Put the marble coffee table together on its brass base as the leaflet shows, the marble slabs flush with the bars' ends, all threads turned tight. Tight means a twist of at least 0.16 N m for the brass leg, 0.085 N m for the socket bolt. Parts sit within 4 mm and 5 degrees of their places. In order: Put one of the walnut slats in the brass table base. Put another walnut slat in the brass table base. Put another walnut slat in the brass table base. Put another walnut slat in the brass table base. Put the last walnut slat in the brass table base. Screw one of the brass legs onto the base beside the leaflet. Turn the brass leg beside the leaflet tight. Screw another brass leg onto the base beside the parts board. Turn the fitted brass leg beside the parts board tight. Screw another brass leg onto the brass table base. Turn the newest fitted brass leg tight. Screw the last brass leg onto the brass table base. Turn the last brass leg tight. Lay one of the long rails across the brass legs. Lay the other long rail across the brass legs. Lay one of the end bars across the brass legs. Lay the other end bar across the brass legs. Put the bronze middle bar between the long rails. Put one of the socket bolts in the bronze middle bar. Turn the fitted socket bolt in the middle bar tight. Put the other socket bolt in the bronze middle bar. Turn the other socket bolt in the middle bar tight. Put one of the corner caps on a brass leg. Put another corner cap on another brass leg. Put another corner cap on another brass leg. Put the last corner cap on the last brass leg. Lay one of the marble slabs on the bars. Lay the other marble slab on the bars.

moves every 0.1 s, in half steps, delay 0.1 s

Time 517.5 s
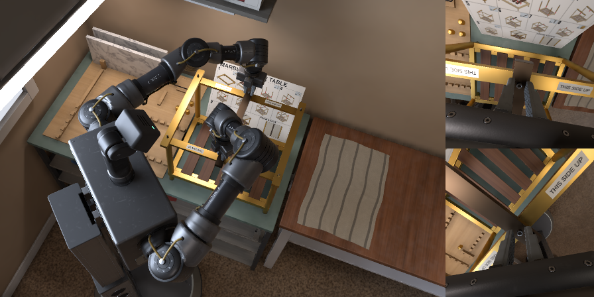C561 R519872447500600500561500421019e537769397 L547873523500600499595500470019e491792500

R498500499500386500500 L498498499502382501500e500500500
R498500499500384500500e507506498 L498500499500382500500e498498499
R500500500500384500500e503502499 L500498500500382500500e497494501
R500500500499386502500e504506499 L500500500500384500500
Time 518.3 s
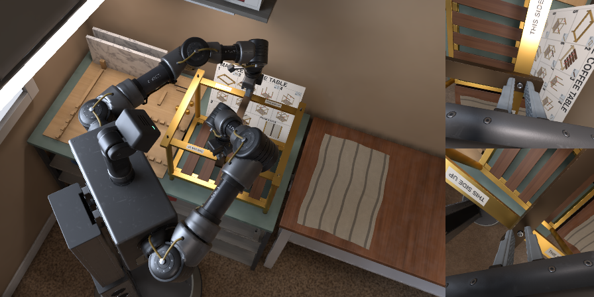C561 R519872447499600500577501564019e537769397 L547872523500600500523500597019e490791500

R500498500500386500500e503502499 L501500498500384500500e501498496
R500500500500386500500e500500500 L501500498500384500500e501500498
R500500500500386500500e500502500 L500498500500384500500e503502497
R501500498500386500500 L500498500502382501500e503502499
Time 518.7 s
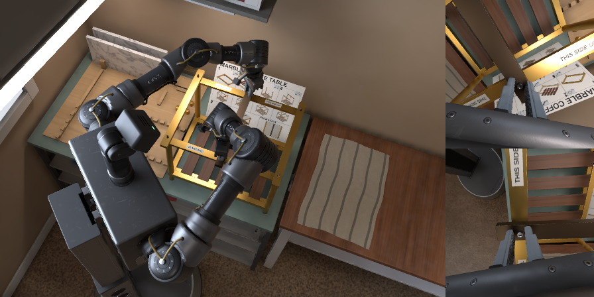C561 R519872447500600500497500600019e537769397 L547872522499600500436499577019e491791500

R500500500500386500500 L500500500500384500500
R498500499500392500481 L501500498500390500481
R498498499500426500500 L498500499500424500500
R501500498500472500500 L500500500502472501500
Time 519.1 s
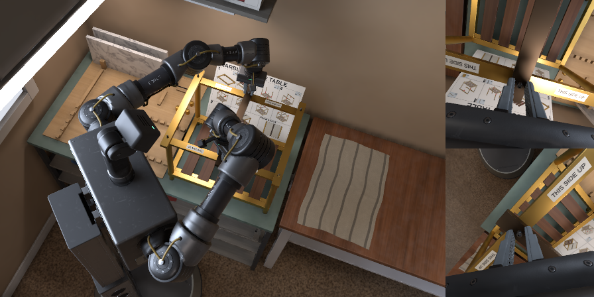C561 R519872447500600500433500575015e533765398 L547872522499600500401499516019e492794498

R501500498500534500500 L500500500500536500500
R500500500500586500500 L500500500500586500500
R500500500500612500500 L500500500498614499500
R500500500500616500500 L500500500500618500500e489472507
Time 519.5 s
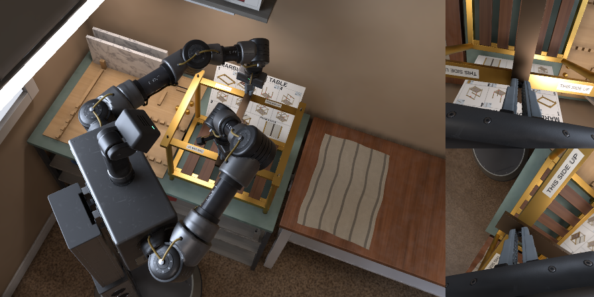C561 R519872447500600499463501593009e535767398 L547872523499600500413499550009e492793499

R500500500500616500500 L500500500500618500500
R501500498500614500500 L500500500500618500500
R501500498500616500500 L500500500500618500500
R501500498500616500500 L500500500500618500500e497492501
